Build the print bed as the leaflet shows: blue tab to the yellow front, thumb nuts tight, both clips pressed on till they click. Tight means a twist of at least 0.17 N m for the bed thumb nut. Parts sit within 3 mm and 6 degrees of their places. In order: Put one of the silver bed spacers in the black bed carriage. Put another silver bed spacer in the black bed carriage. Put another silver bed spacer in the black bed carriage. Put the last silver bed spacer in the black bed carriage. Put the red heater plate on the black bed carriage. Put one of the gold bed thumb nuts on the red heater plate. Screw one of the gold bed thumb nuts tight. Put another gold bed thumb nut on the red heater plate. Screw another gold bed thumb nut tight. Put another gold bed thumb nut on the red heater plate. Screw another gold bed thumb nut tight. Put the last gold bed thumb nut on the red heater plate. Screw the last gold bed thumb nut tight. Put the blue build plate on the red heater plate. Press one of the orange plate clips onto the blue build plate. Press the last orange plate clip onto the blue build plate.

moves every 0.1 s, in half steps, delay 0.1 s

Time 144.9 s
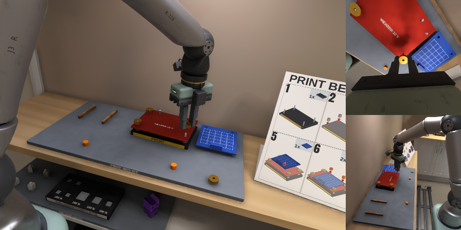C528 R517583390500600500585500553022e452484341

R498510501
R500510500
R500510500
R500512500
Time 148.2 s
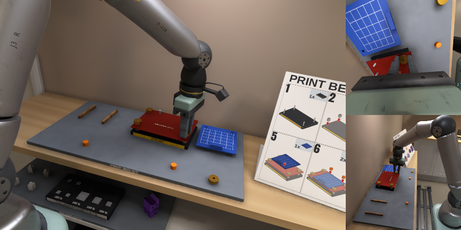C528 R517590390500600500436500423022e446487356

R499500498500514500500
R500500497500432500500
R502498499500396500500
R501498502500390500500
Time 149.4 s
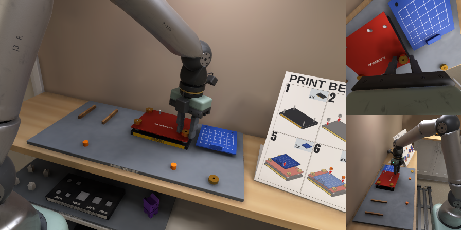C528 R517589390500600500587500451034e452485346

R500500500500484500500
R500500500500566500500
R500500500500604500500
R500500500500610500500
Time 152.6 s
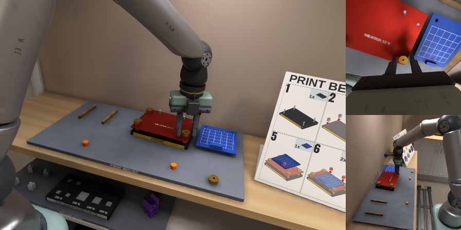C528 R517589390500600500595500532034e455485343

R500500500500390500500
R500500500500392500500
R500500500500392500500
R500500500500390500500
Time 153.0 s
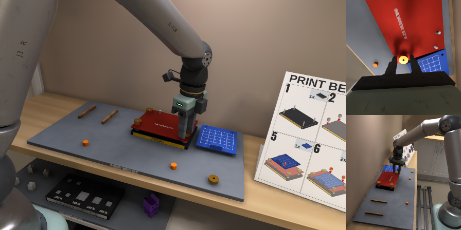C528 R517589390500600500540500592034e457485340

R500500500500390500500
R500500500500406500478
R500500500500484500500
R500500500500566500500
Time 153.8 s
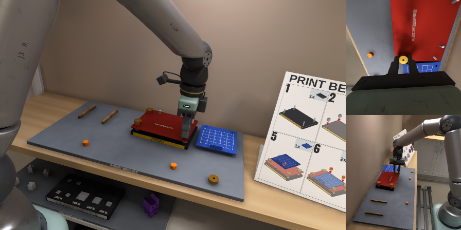C528 R517589390500600500545500589024e456485341

R499500498500610500500
R499500498500610500500
R499500498500610500500
R499500498500610500500
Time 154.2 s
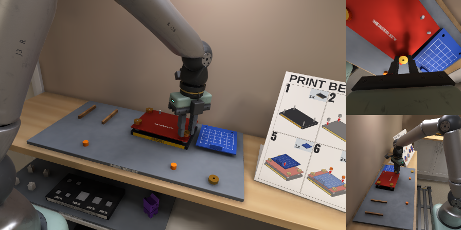C528 R517589390500600500596500526024e454485344

R499500498500610500500e486502520
R499500498500610500500
R499500498500610500500
R499500498498610501500
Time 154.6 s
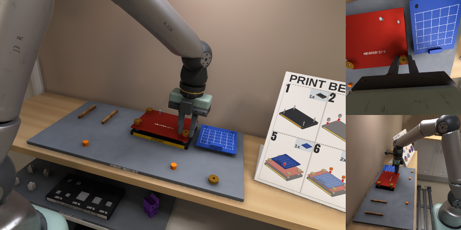C528 R517589390500600500584500446024e451485348

R499500498498610501500
R499500498500610500500
R499500498500610500500
R499500498500610500500
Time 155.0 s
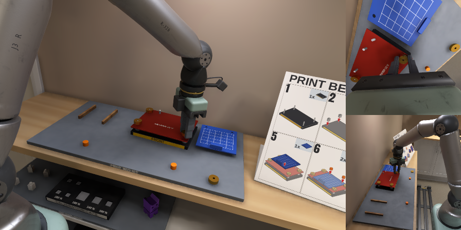C528 R517590390500600500516500401024e449486351

R499500498500610500500
R499500498500610500500
R499500498500610500500
R499500498500602500500
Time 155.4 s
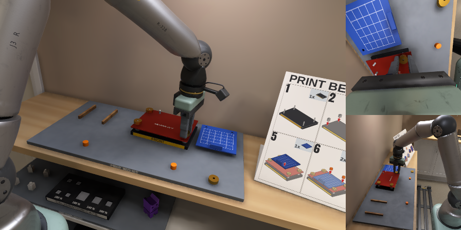C528 R517590390500600500437500422024e446487355

R499500498500562500500
R499500498500522500500
hold
hold
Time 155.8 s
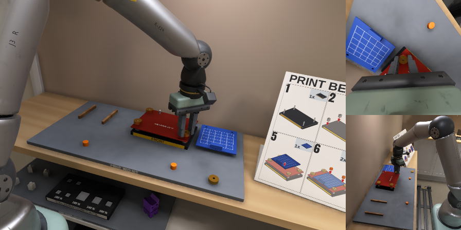C528 R517590390500600500412500452024e445488357

R499500498500452500510
R499500498500406500500
R500500500500390500500
R501500502500388500500
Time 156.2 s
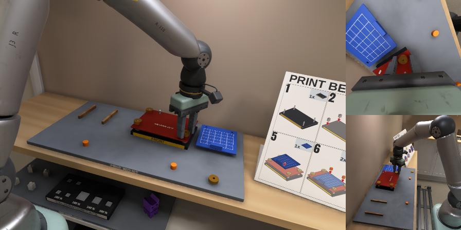C528 R517590390500600500442500419034e447487354

R501500502500390500500
R502500499500390500500
R500500500500390500500
R500500500500390500500
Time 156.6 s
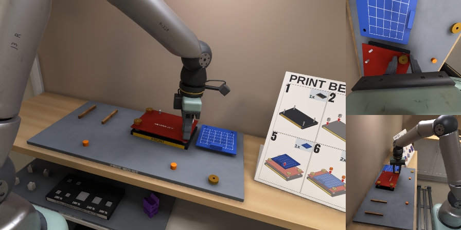C528 R517590390500600500522500403034e450486349

R500500500500390500500
R500500500500390500500
R500500500500390500500
R500500500500392500500
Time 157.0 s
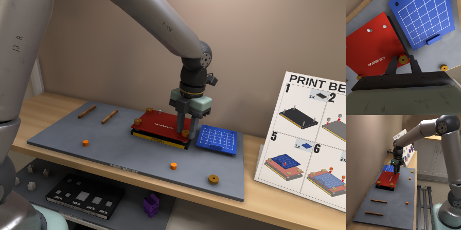C528 R517590390500600500588500452034e453485346

R500500500500392500500
R500500500500392500500
R500500500500390500500
R500498500500390500500
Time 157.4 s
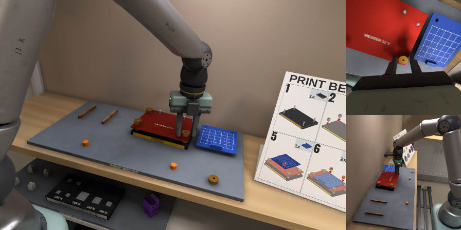C528 R517590390500600500595500532034e455485343

R500500500500390500500
R500500500500390500500
R500500500500390500500
R500500500500390500500
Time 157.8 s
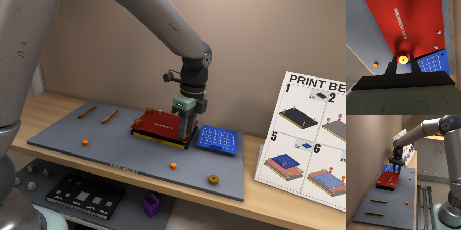C528 R517590390500600500539500592034e457485340

R500500500500390500500
R500500500500406500478
R500500500500484500500
R500500500500566500500
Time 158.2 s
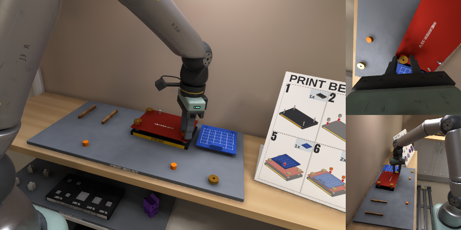C528 R517590390500600500471500596023e459485339

R500500500500604500500
R500500500500612500500
R499500498500610500500
R499500498500610500500
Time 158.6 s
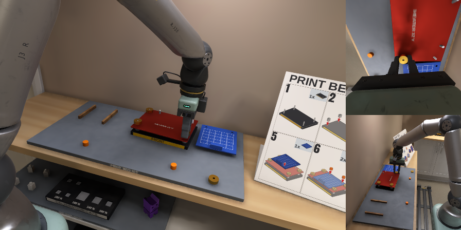C528 R517590390500600500545500589023e457485341

R500500500500610500500
R500500500500610500500
R500500500499610498500e485502519
R499500498499610498500
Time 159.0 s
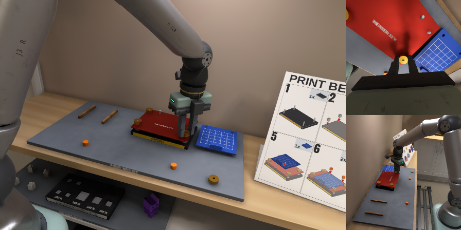C528 R517590390500600500597500526023e454485344

R499500498500610500500
R499500498500608500500
R500500500500608500500
R500502500500610500500
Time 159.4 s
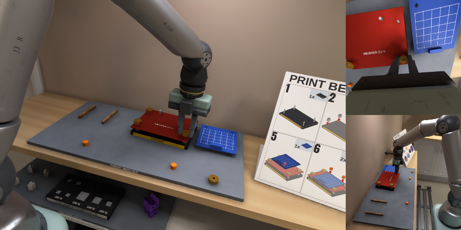C528 R517590390500600500584500446022e451486347

R500500500500610500500
R500500500500610500500
R502500499500610500500
R502502499500610500500
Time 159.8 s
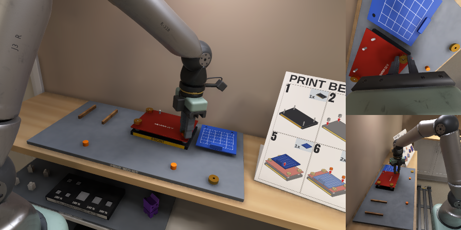C528 R517590390500600500516500401022e449486351

R502500499500610500500
R502500499500610500500
R502500499500610500500
R502500499500602500500e483508526
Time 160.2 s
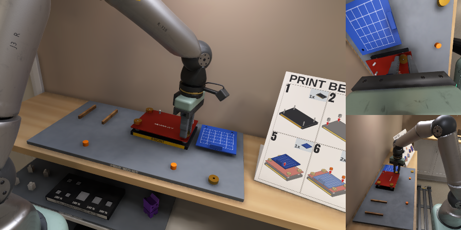C528 R517590390500600500437500422022e446487355

R500500497499562498500
R500500497499522498500
hold
hold
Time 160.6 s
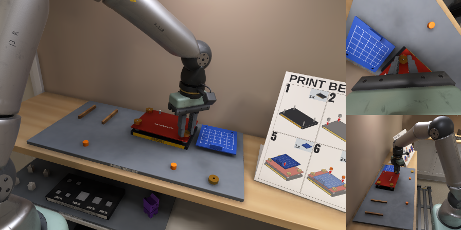C528 R517590390500600500412500452022e444488357

R500500500500500500500
hold
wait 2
R500500497500452500512
R500500497500404500500
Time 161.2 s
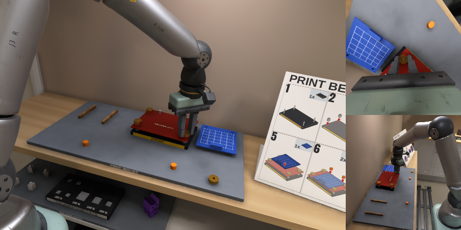C528 R517590390500600500420500440034e445488357

R502500499500390500500
R500500500500390500500
R500500500500390500500
R500500500500390500500
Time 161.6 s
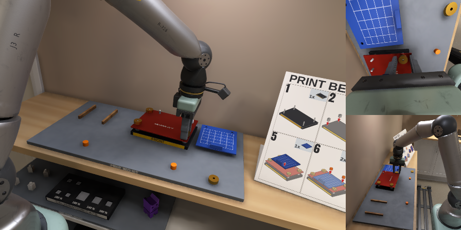C528 R517590390500600500491500400034e448486352

R500500500500390500500
R500500500500390500500
R500500500500392500500
R500500500500392500500
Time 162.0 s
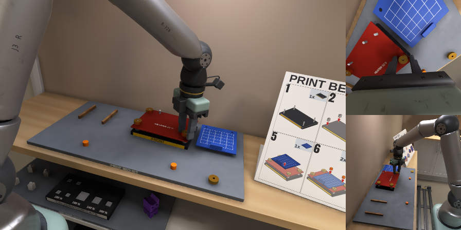C528 R517590390500600500568500427034e451486348

R500500500500390500500
R500500500500390500500
R500500500500390500500
R500500500500390500500
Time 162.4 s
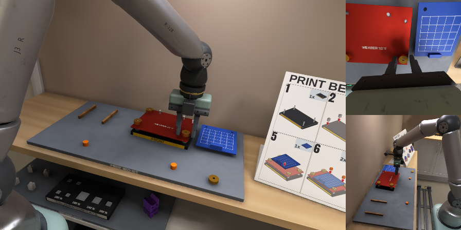C528 R517590390500600500600500502034e454485345

R500500500500392500500
R500500500500392500500
R500500500500390500500
R500500500500390500500
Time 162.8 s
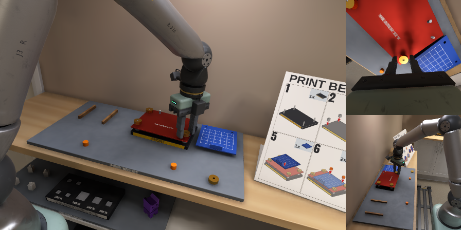C528 R517590390500600500566500575034e456485342

R500500500500390500500
R500500500500390500500
R500500500500392500500
R500500500500406500478
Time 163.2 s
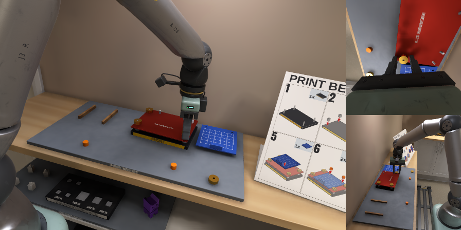C528 R517590390500600500488500599034e458485339

R500500500500484500500
R500500500500566500500
R500500500500604500500
R500500500500610500500
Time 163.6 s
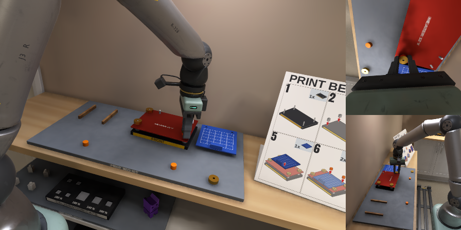C528 R517590390500600500515500599023e458485340

R500500500500610500500
R500500500500610500500
R500500500500610500500
R500500500500610500500
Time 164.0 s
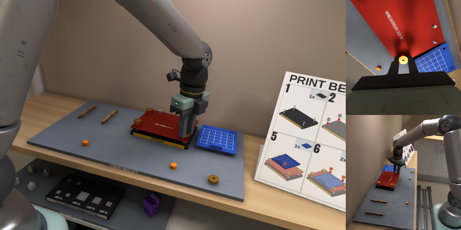C528 R517590390500600500584500555023e455485343

R499500498500610500500
R499500498499608498500
R499500498499608498500
R499500498500610500500
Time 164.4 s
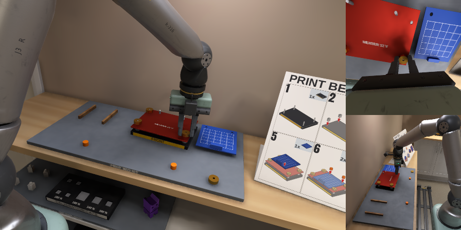C528 R517590390500600500597500475023e453485346

R499500498500610500500
R499500498500610500500
R499500498500610500500e484504522
R499500498500610500500
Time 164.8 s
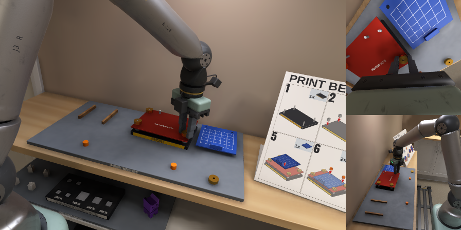C528 R517590390500600500546500411023e450486349

R499500498500610500500
R499500498498610501500
R499500498500608500500
R499500498500608500500
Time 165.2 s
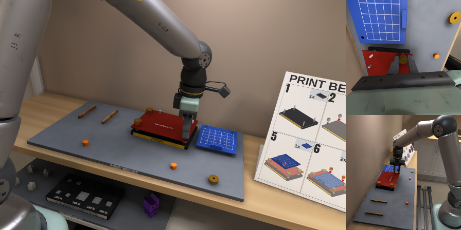C528 R517590390500600500465500406023e447487353

R499500498500610500500
R500500500500602500500
R500500500500564500500
hold
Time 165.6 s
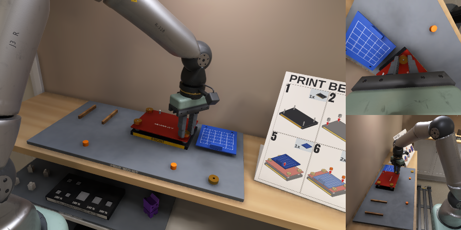C528 R517590390500600500413500450023e445488357

hold
R500500500500500500500
R500500500500492500511
R500500500500454500500
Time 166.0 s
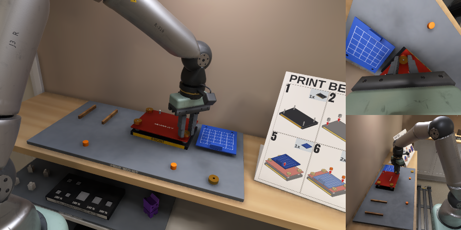C528 R517590390500600500414500449028e445488357

R500500500500412500500
R500500500500394500500
R500500500500390500500
R500500500500390500500
